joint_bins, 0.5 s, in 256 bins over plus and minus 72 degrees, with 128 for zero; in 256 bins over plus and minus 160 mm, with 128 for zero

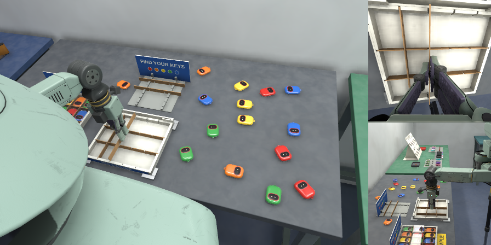R joints -95 102 90 115 70 82 -18, 580 228 44, 0 -16 -99, 0 -99 16, 1. Torso joints 617. Base. Camera 117 -201 736, 60 26 -75, 30 -95 -9

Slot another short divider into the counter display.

128 127 129 127 129 128 129 0 128 128 128 128
